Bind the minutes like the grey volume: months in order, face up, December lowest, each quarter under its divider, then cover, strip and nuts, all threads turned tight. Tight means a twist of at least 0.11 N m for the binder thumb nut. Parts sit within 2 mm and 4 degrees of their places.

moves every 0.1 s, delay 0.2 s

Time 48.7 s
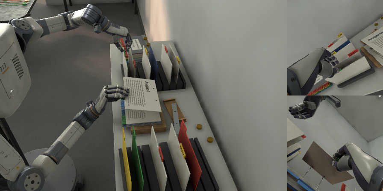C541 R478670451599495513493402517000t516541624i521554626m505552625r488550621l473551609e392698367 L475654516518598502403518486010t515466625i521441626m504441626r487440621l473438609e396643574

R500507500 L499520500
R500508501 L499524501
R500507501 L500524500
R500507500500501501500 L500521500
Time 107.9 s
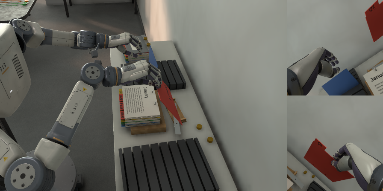C541 R505630419571570509565430529000t516542623i521553626m504551624r488549620l472548608e423646337 L492644492565576510424565498010t515466624i521441626m504441625r487440621l472438609e412662556

R468527536503501480500i498476487m501493497r500497499e489547526 L528506539494498520500
R471530533503502481500e485545525 L528509538495498520500
R473534531503502482500e481543524 L528511538495497520500
R476537528502501483500e478540522 L523514531496497516500
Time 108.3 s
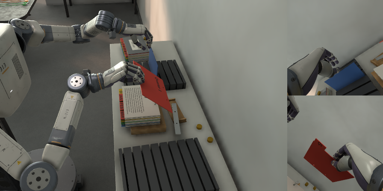C541 R492638435587548510544414525000t516542623i521553626m504551624r488549621l472548608e420665347 L502646509540591507409541491010t515466625i521441626m504441625r487440621l472438609e414654558

R478540526502501484500t503534480r501495498e479535520 L514518519498498510500
R481536522502501485500 L506517509499499505500
R484528518502501488500 L502509503
R490516511501500492500
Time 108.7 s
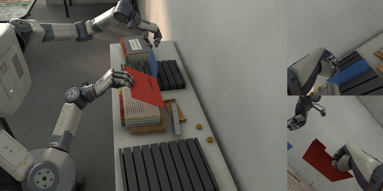C541 R483652447596526510524405522000t516542623i521553626m505552625r487550621l472548608e412681356 L511652521518598503403519487010t515466625i521441626m504441625r487440621l472438609e418651556

hold
hold
hold
hold
